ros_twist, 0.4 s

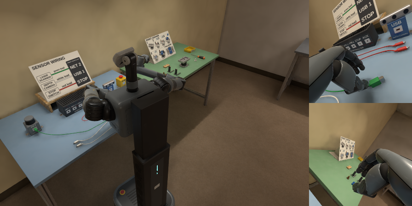R 540 -447 292, 32 -36 -87, 44 -76 48, 26, tips 17 25 123, 25 68 124, 6 68 125, -13 40 67. L 472 -127 52, 34 10 -94, -70 -64 -32, 26, tips 17 -25 124, 25 -68 125, 6 -68 125, -13 -40 67. Base. Camera -774 515 1091, 62 -51 -60, -63 -77 0

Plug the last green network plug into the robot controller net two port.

right_twist: {linear: {x: 0.000, y: 0.000, z: 0.000}, angular: {x: 0.00, y: 0.00, z: 0.00}}
right_gripper: {position: 0.026}
right_thumb: {thumb_x: 0.000, thumb_y: 0.000, thumb_z: 0.000}
right_index: {index_x: 0.000, index_y: 0.000, index_z: 0.000}
right_middle: {middle_x: 0.000, middle_y: 0.000, middle_z: 0.000}
right_ring: {ring_x: 0.000, ring_y: 0.000, ring_z: 0.000}
left_twist: {linear: {x: -0.001, y: -0.004, z: -0.015}, angular: {x: 0.01, y: -0.01, z: 0.00}}
left_gripper: {position: 0.026}
left_thumb: {thumb_x: 0.000, thumb_y: 0.000, thumb_z: 0.000}
left_index: {index_x: 0.000, index_y: 0.000, index_z: 0.000}
left_middle: {middle_x: 0.000, middle_y: 0.000, middle_z: 0.000}
left_ring: {ring_x: 0.000, ring_y: 0.000, ring_z: 0.000}
cmd_vel: {linear: {x: 0.000, y: 0.000}, angular: {z: 0.000}}
